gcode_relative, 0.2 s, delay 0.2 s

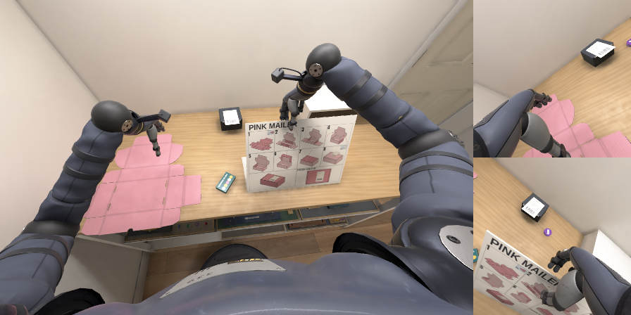R 515 -272 1057, -34 2 -94, 94 -6 -34, 44, tips 15 18 124, 24 76 125, 6 77 125, -10 40 66, -21 39 60. L 549 196 1019, 0 0 -100, -100 0 0, 96, tips 15 12 123, 21 -106 124, 4 -106 125, -13 -107 122, -28 -104 102. Base. Head -10 55. Camera 121 -13 1449, 57 -10 -81, -18 -98 0

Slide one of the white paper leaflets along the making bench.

T1 G91 G1 X0.1 Y0.0 Z-0.5 A0.0 B0.0 C0.0 S40.6
T1 M100 (thumb) -0.1 2.8 0.0
T1 M100 (index) 0.0 -3.0 0.8
T1 M100 (middle) 0.0 -2.9 0.0
